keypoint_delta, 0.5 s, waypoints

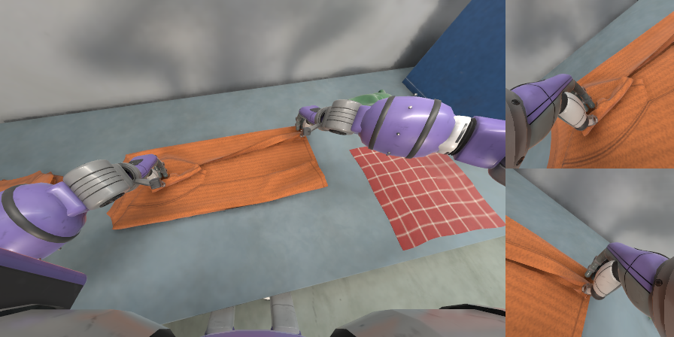R 177 484 413, -1 100 9, -20 -10 97, 17, tips 15 32 124, 20 63 126, 4 66 126, -14 70 124. L -281 478 215, 0 100 -3, 21 -3 -98, 17, tips 15 -32 124, 21 -65 126, 3 -65 126, -13 -67 123. Base. Head 0 62. Camera 1323, 0 88 47, 100 0 0

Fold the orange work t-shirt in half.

R484500554522473391511514443t500484501i501513499m500512499r501507498 L503504559519470413508507461t500516500i500488500m501487500r501491499 B500500500 E500500
